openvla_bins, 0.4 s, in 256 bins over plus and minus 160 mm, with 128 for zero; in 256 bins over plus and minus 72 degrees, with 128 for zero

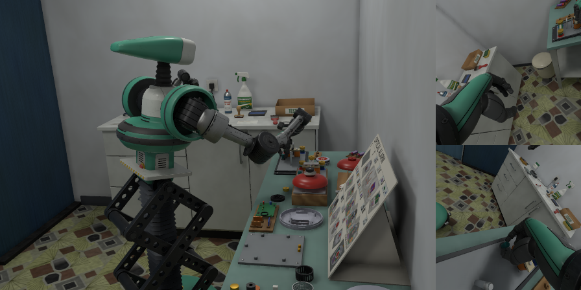R 294 42 2000, 4 95 32, -52 -25 82, 8, tips 15 30 124, 16 64 125, 7 43 72, -10 41 65, -21 39 58. L -52 -164 2239, 7 96 28, -90 18 -40, 30, tips 15 -24 125, 24 -69 126, 6 -69 125, -10 -41 66, -21 -39 59. Base. Camera 648, -7 -96 -28

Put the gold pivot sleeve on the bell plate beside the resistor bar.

136 85 99 127 135 130 29 127 126 128 127 130 128 127 128 129 128 128 128 128 128 128 128 128 128 128 128 128 80 128 128 128 128 128 128 128 128 128 128 128 128 128 128 128 128 128 128
